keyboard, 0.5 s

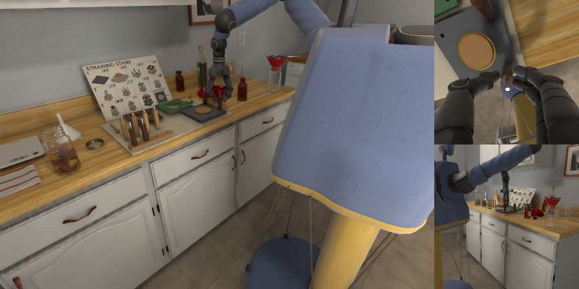R 3 411 1152, -1 100 0, 94 1 34, 25, tips 0 -24 177, 15 23 178, -15 23 178. Base. Camera 1426, -1 52 86, 100 2 0

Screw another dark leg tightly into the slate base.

> d2 s2 q52 l1 x1
